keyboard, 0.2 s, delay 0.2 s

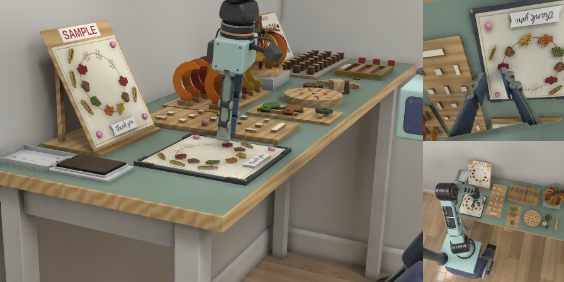R 38 359 1324, -7 99 11, -31 9 -95, 34. Base. Camera 401, 0 28 96, 100 -2 0

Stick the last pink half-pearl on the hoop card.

> a2 r6 w4 x1
